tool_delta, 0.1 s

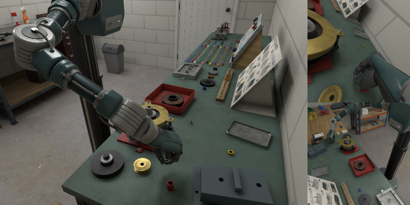R 32 482 466, 2 100 1, 96 -2 28, 5, tips 16 33 125, 25 52 126, 7 54 125, -10 41 58, -22 41 52. Base. Camera 534, -1 51 86, 100 2 0

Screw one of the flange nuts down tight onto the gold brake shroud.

R502499487500500496495t501510497i499494498m500496498r500500499l500501498 B500500500
